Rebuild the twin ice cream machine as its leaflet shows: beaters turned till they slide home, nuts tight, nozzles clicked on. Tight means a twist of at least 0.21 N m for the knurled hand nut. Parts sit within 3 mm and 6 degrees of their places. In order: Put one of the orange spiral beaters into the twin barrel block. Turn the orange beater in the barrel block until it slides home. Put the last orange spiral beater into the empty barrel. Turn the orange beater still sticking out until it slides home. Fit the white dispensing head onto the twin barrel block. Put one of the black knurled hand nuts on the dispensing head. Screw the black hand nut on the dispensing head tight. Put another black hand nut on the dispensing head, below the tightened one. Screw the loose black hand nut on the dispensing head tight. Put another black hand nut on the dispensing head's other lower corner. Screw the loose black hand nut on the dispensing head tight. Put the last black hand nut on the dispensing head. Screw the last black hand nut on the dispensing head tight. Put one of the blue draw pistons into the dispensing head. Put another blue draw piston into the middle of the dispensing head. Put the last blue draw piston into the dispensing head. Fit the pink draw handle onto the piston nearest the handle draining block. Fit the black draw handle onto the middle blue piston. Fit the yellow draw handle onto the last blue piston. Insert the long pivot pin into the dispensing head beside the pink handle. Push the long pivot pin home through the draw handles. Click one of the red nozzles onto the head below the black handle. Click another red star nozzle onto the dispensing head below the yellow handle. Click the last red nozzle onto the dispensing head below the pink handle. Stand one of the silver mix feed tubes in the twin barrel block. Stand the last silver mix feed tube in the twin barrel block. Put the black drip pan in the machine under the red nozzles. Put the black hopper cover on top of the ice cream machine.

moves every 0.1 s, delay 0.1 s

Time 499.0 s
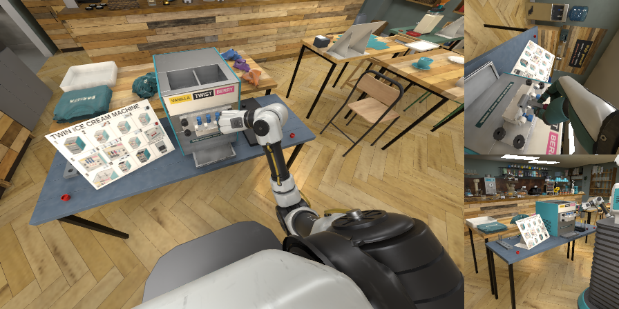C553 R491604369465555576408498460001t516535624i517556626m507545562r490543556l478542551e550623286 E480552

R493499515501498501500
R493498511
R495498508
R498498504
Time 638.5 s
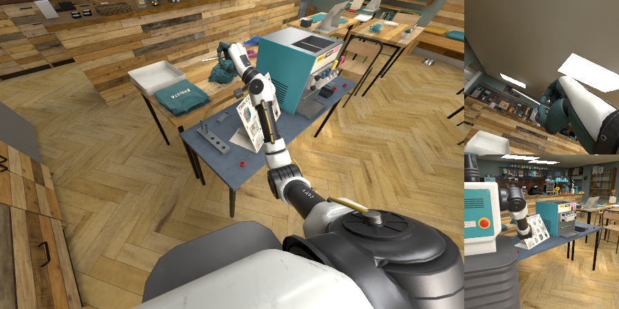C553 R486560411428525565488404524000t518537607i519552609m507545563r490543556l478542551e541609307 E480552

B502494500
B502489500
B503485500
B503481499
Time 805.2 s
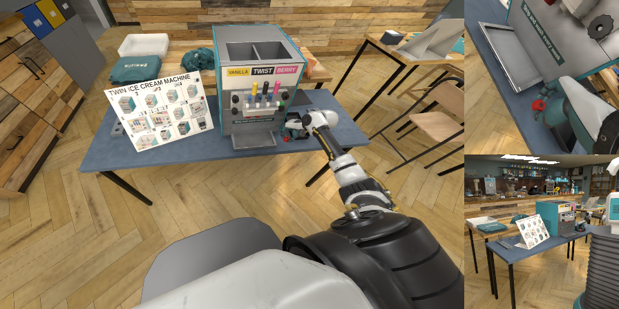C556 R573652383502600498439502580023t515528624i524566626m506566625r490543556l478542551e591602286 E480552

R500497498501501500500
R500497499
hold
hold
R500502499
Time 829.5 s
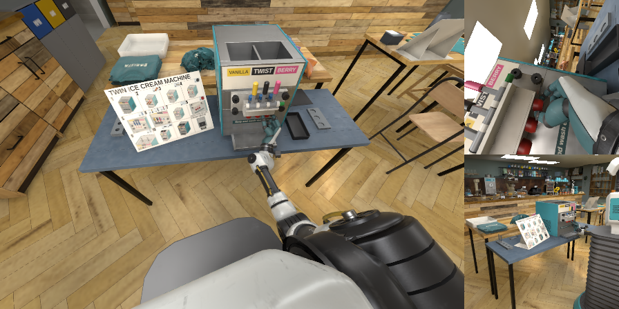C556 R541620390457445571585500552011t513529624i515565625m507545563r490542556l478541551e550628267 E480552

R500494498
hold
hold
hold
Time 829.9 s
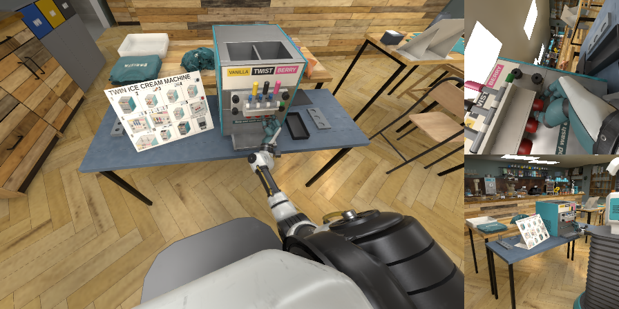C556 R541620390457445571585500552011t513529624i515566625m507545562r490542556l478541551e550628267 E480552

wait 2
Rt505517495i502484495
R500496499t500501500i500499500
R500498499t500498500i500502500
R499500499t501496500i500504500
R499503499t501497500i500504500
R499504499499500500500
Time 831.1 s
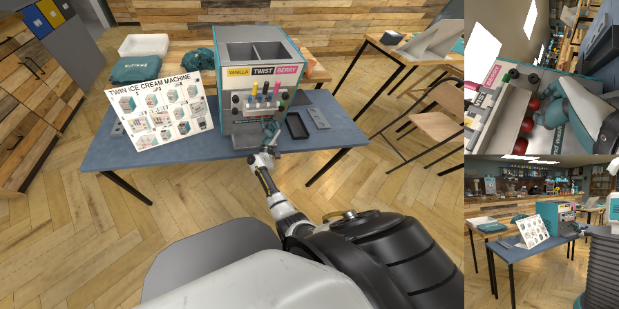C556 R542623389457445571585500552019t513522624i515570626m507544564r490542558l478541553e549628268 E480552

R507515487t501501500m500499507r500499506l501498503
R509518484t501501500m500500505l500499502
R508517484t501501500m500500504r500499505l500500502
R506512487t501501500
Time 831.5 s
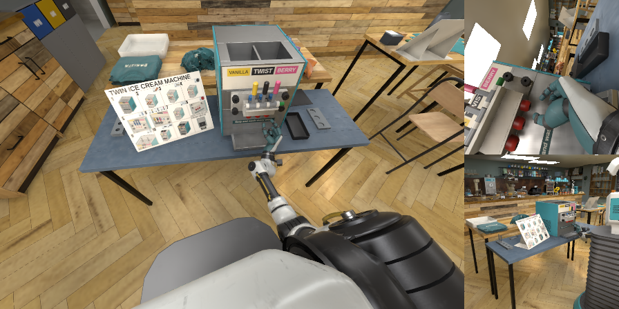C556 R545630384457445571585500552018t514523624i515570626m507543572r490540564l478539556e550629265 E480552

R503506492r500500502l501500502
Rm500501502
Rl501500502
hold
Rl500500502
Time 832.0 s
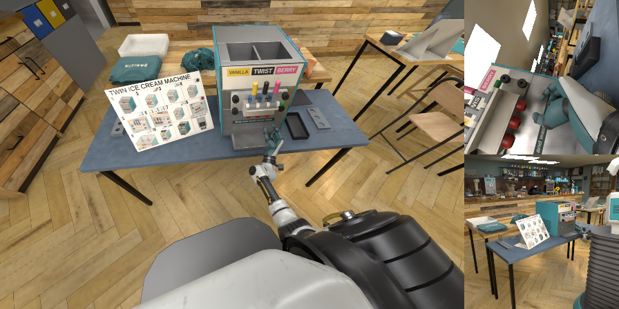C556 R546632382457445571585501552018t515524624i515570626m507544574r490540566l479539559e551629264 E480552

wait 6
R498497501t500505500i500494500
R497496503499500501500
R495494505499500502500t500505500i500493500
R494493506498500503500t500505500i501493500
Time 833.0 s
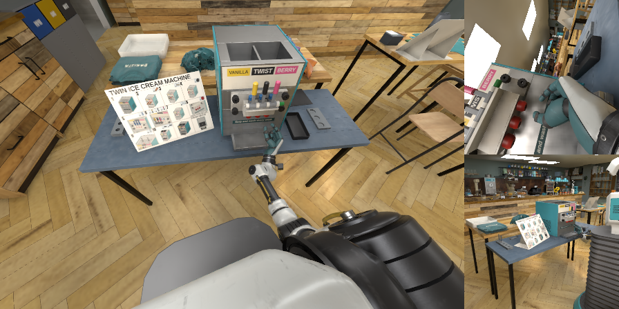C556 R546632383457445572585502552011t515528624i515565626m507544575r490540566l478539560e550629265 E480552

R494492507498500503500i501493500
R494492507498500503500t500504500i501493500
R494492507499500503500t500505500i501493500
R494493507499500502500t500505500i501493500
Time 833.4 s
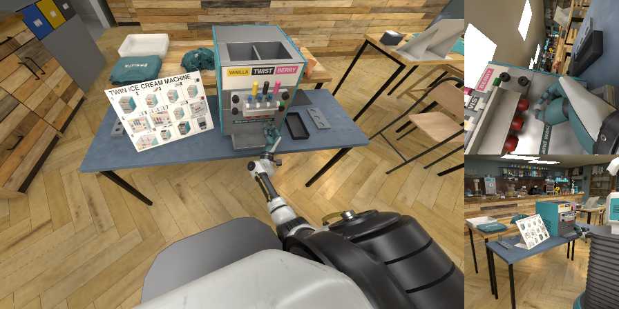C556 R544629386460445573585507552002t515533624i516557626m507544575r490540566l478539560e549629266 E480552

R495492507499500503500t500505500
R495492507498500503500t500505500
R495494506t500505500
R496495504499500501500t500506500
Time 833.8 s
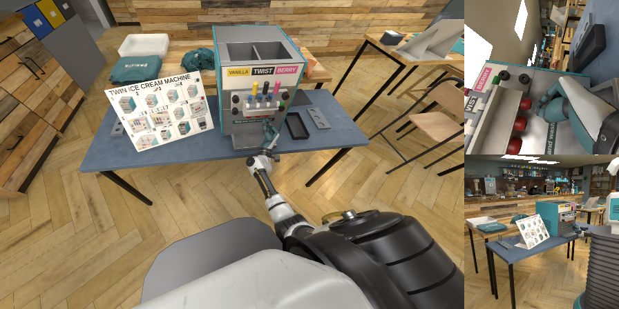C556 R542627390462445574585511552000t515538625i517550625m507544575r490540566l478539560e548629268 E480552

Rt501505498i501496499m500500499r500500499l501500499
Ri500496499m500500497r500500498l501500498
hold
Rt500505498i500495498m500500497r500500498l500500498
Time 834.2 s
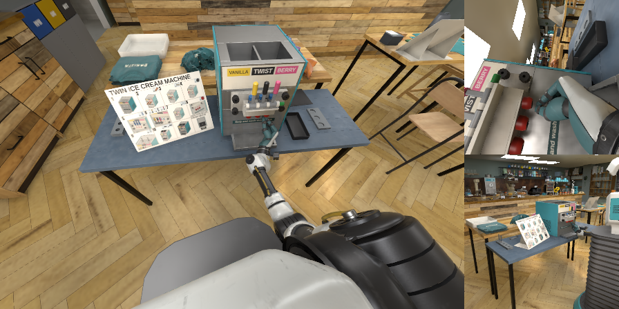C556 R541627391463445575585512552000t515539624i517550625m507544573r490540565l479539558e548629268 E480552

Rm500500497r500501498l500500498
Rr500501498
Rt501505499i501496499m500500498r500501498l500501498
hold
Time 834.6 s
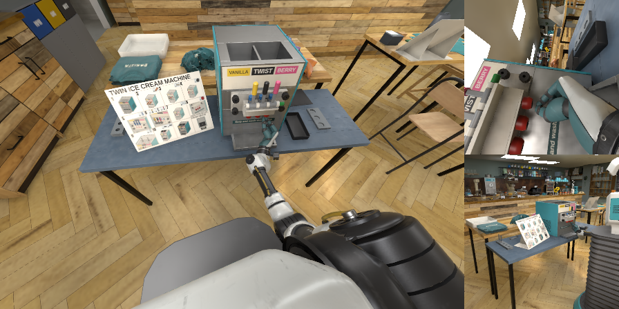C556 R541627391462445575585512552000t515539624i517551625m507544569r490541562l479540556e548629268 E480552

Rr500500499
Rr500500499
R500496499
R500494499t500504498
R500493498
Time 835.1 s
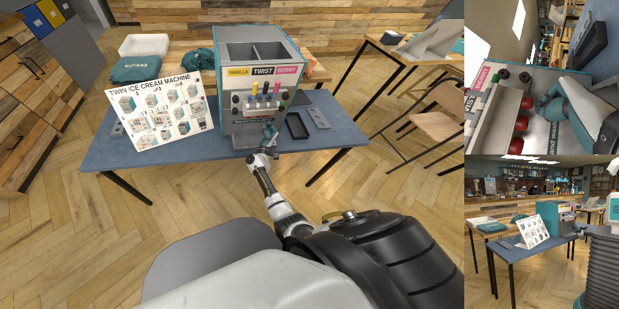C556 R541626391462445575585512552000t515539625i517550625m507544569r490541561l478540555e548629268 E480552

R499493498500500501500i500497499
R499493498
R499494499
R500495499t501507498i501494498
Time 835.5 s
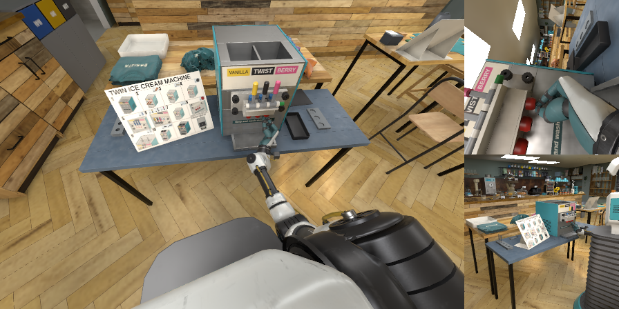C556 R541624390463445575585513551000t514539624i517550625m507544569r490541561l478540555e549629267 E480552

R500494499t502511497i502490496m500500498r500500499l500500499
R500494499m500500497r500501497l500501498
R499493499
R499492499t502510497i501493497m500500498
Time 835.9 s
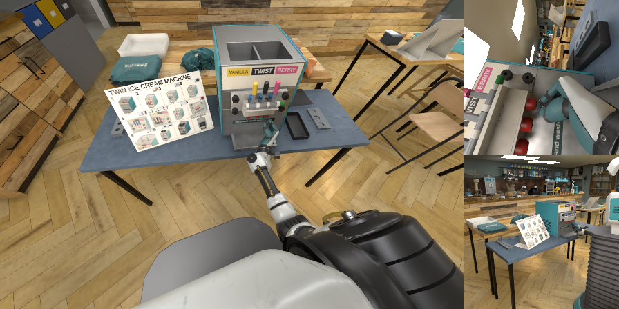C556 R541624390463445575585513551000t513539624i517548625m507544566r490542559l478541553e550629266 E480552

hold
Rt502511497i501492497m500500501r500500501
Rt503512496i502491497
Ri502492497l501499501
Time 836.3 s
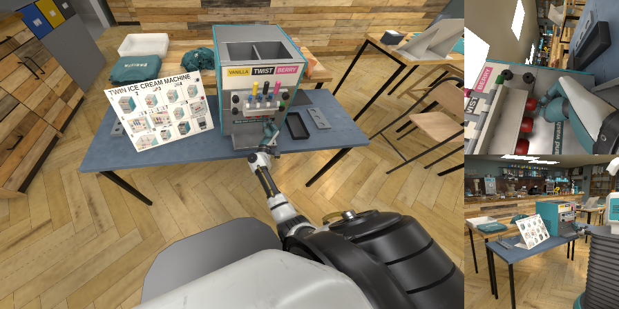C556 R541624390463445575585513552000t513539624i517548625m507544566r490542558l478541553e550629266 E480552

Rt502510497i501493498m500500501
Rt503518493i503484493
Rt503521492i503481491m500500498r500500499l500501499
Rt503515495i502487495
Rt504520492i504481491r500500498
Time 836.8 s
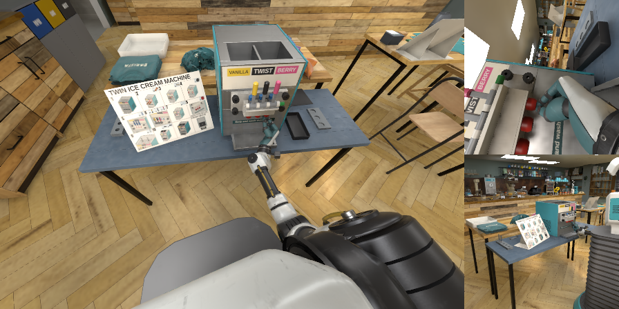C556 R541624390463445575585513552000t513541624i517549625m507544566r490542559l479541553e550629266 E480552

Rt504518493i503483492m500501499r500501498l500500499
Rt504514495i503486494r500501499
Rt505520492i504481491
Rt504520492m500500499r499500499l500500499
hold
Rt504516494i503485494m500501498r499501498l500501498
R499494499t504512495i503488495m500500499r500501499l500501500
R499496499t503500498i501502500m500499504r500499504l500500502
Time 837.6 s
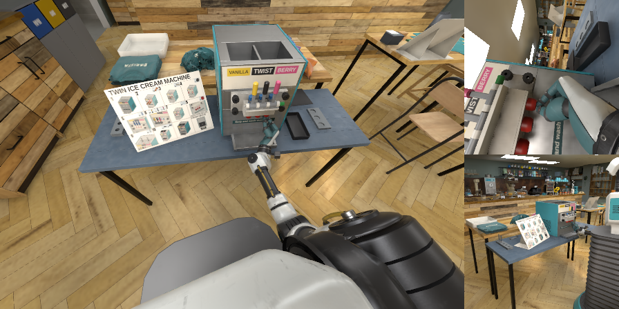C556 R541624389463445575585513552000t513541624i517549625m507545563r489543556l478542551e550629265 E480552

R500499500t502486500i499516501m500498508r501497509l501498506
R500501499t500481501i497521501m500500506r500498506
R501507496i497523501m499500506
R503514492t501491500i498516499m500500502r500500502l500500502
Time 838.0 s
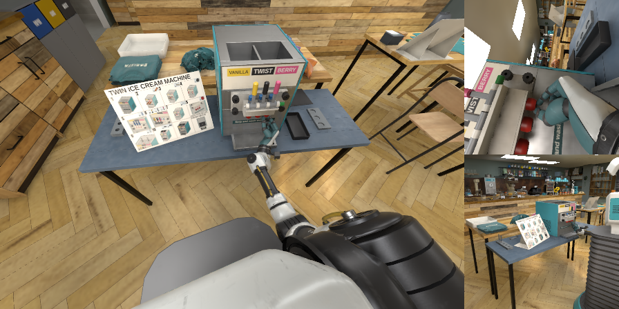C556 R541624390463444574585512552013t514527624i516566626m507544570r490541563l478540556e549629267 E480552

R507515487t501498500i499503500m500500502
R510511482i500498500m500500502r500500502l500500502
R511507480t500501500i500496500m500500503r500500502
R509505482i500497500m500500502
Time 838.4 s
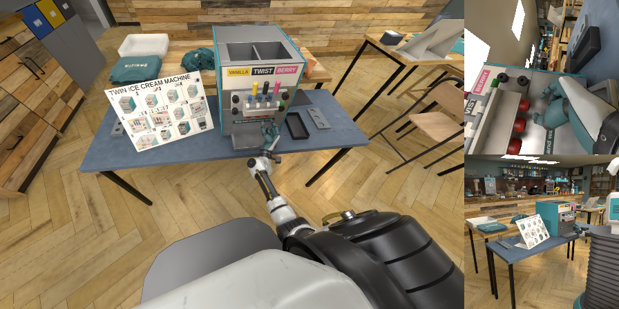C556 R544629385463445575585513552020t515523624i515572626m506544573r490541565l478540558e552629262 E480552

R505503488
R502500495l501499501
Rt500501500
hold
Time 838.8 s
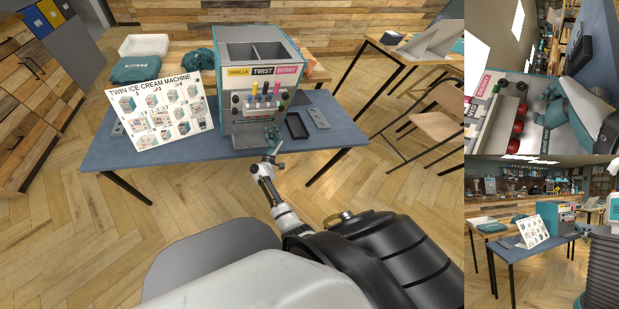C556 R547631381463445575585513552019t515523624i515570626m507544574r490541566l479539559e553629260 E480552

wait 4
Rt500499501i500502500m500500501
Rt500492502i501511502m499500509
Rt500479502i502520502m498512534
Rt501473500i505529499m497540547
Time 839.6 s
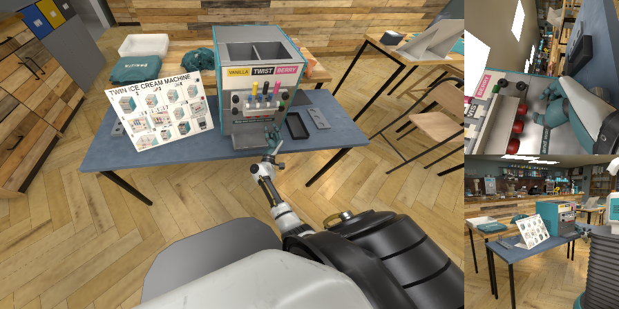C556 R547631382463445575585513552026t515519626i516578627m506543581r490541566l479539559e553629260 E480552

Rt500473497i507524496m500560537
Ri506515496m502549516
Rm502524501
Rt500497499i501501500m501508500
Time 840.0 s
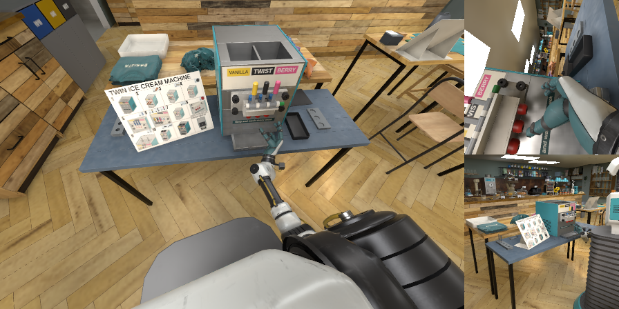C556 R547631382463445575585513552096t515490624i523605624m506601626r490541566l479539559e553629260 E480552

hold
R500495494t500511501i500483501m500487500
R501488486t500516501i500488501m500489499
R502479474t500514501i500488500m500489500
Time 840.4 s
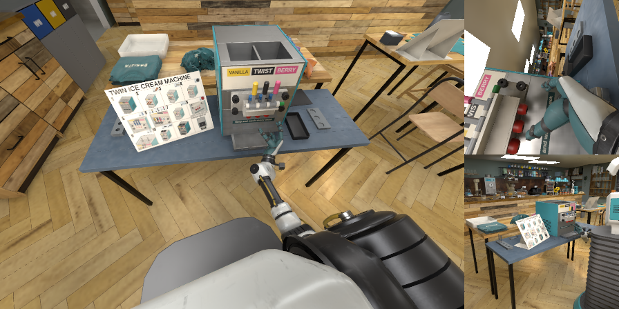C556 R547630380463445575585513551087t515495624i523596626m506598626r490541566l479539559e555630257 E480552

R504471463t500512500i500489500m500488500
R504465456t500513500i500488500m500488500
R504463455501500500500t500513500i500489500m500488500
R504463455t500511500i500488500m500488500
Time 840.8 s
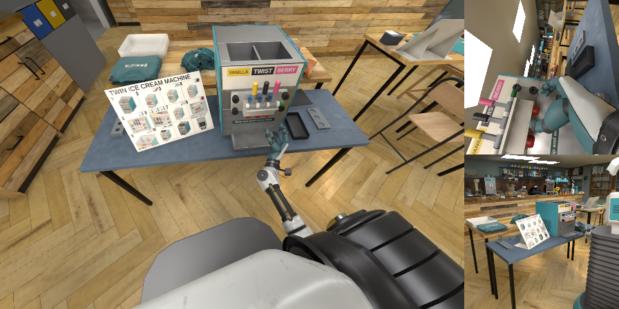C556 R548619366463445575585513551056t515512625i523582625m506583625r490541566l479539559e567627242 E480552

R505464455t500509500i500488500m500488500
R505463456t500509500i500493500m500489500
R504463456t500503500i500495500m500495500
R503467460t500503500m500497500
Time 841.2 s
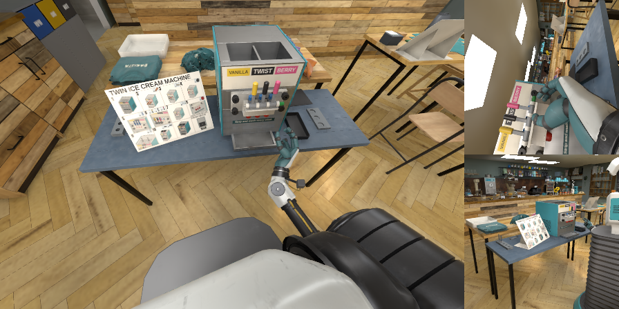C556 R550605348463445575585513551031t515524625i523570625m506569625r490541566l479539559e582617229 E480552

R502474468t500502499
R501483481t501508498i500496499m500496499r500500498l500500499
R500491492t500502500i500498500m500499500r500499500l500499500
Rt500505499i500497499m500498499r500500499l500500499
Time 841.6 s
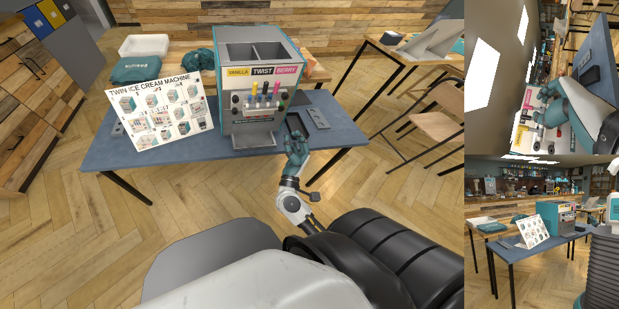C556 R551596337463445575585513551022t515528623i523566625m506566625r490540565l479539559e590610225 E480552

Rt500497501i500502500m500502500r500500501l500500501
hold
Rt500497501
hold
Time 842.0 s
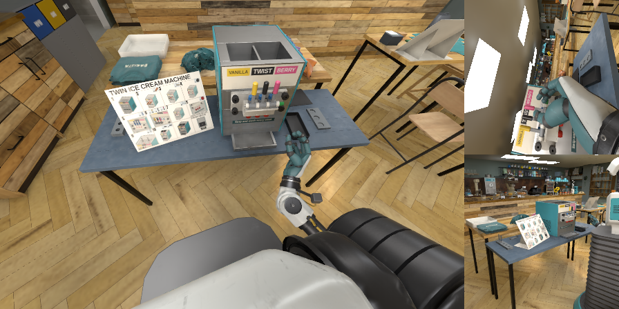C556 R552596337463444574585513551026t515526624i523567625m506568625r490540566l479539560e590610224 E480552

hold
R499500501
hold
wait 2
B501501501
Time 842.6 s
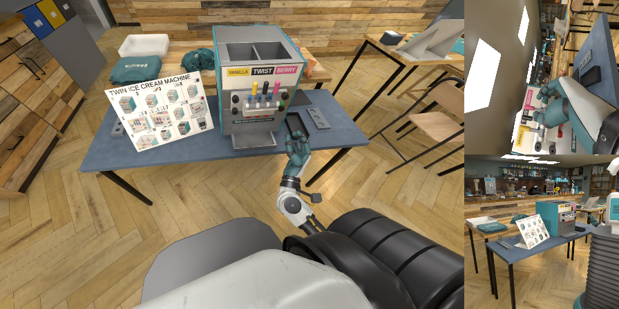C556 R552596337463444574585513551026t515526624i523567625m506568625r490540566l479539560e590610224 E480552

B505505503
B511510505
B517516508
B522522511
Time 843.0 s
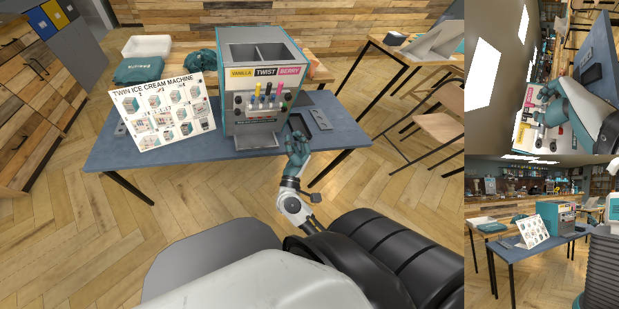C556 R551596337463444574585513552026t515526624i523567625m506568625r490540566l479539560e588610225 E480552

B527527514
B531531517
B536536519
B540540521
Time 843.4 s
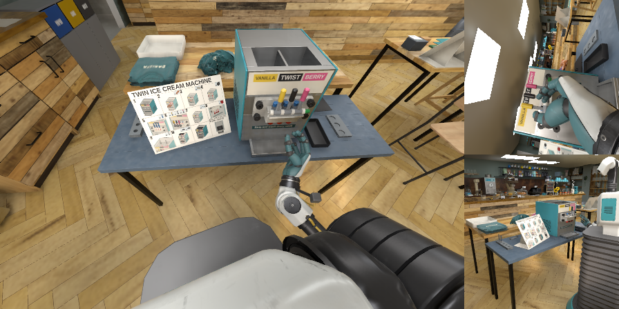C556 R551596337463444574585513552026t515526624i523567625m506568625r490540566l479539560e588610225 E480552

B543543523
B545546525
B548548526
B549550526
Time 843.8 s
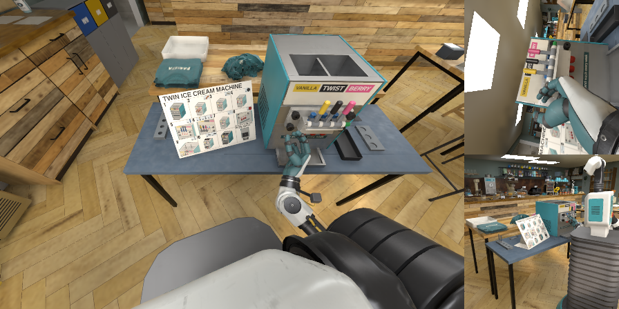C556 R551596337463444574585513551026t515526624i523567625m506568625r490540566l479539560e589610224 E480552

B550551527
B551551527
B551551527
B550550527
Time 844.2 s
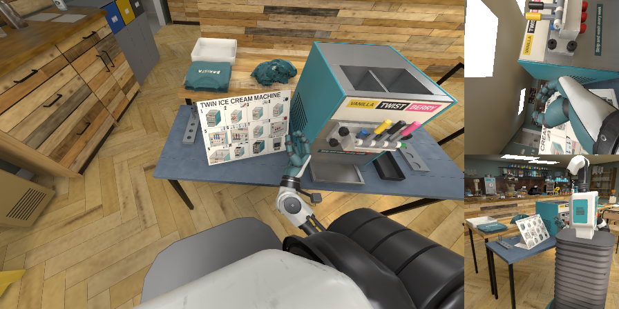C556 R552596337463444574585513551026t515526624i523567625m506568625r490540566l479539560e589610224 E480552

B548549526
B546547525
B544544523
B540540521
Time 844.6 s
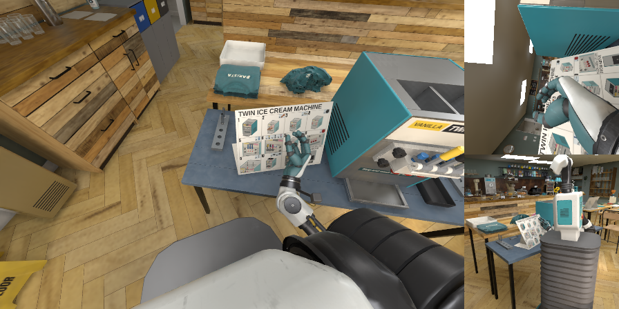C556 R552596337463444574585512551026t515526624i523567625m506568625r490540566l479539560e590610224 E480552

B537537519
B532532517
B528527515
B523522513
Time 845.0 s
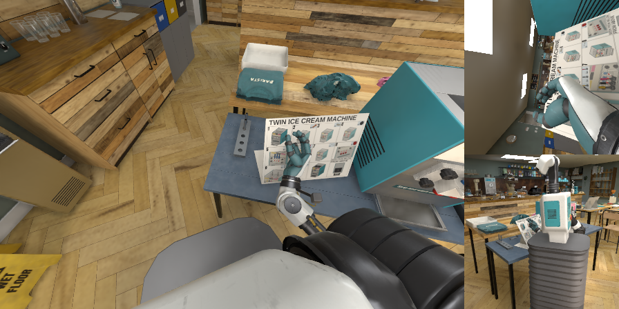C556 R552596337463444574585513551026t515526624i523567625m506568625r490540566l479539560e591610224 E480552

B518517510
B512512506
B506507503
hold
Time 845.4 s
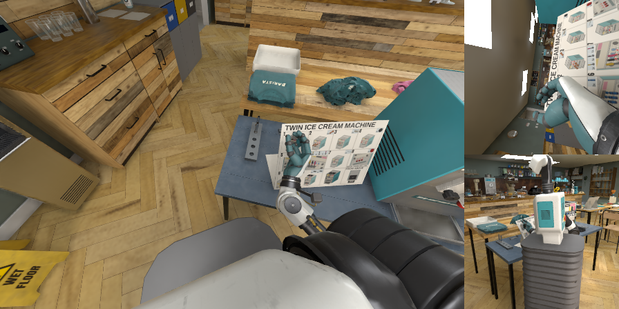C556 R552596337463444575585513551026t515526624i523567625m506568625r490540566l479539560e591610224 E480552

hold
hold
hold
hold
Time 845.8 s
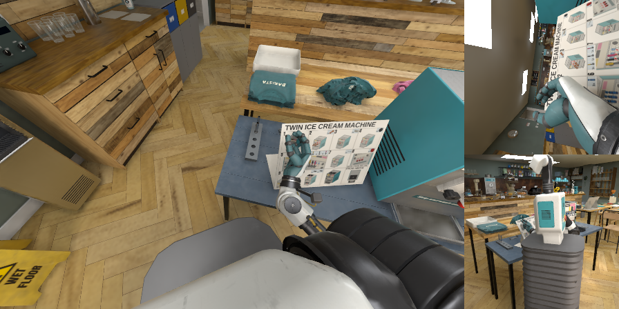C556 R552596337463444574585513551026t515526624i523567625m506568625r490540566l479539560e589610225 E480552

B500501500
B503506497
B509515493
B515526487
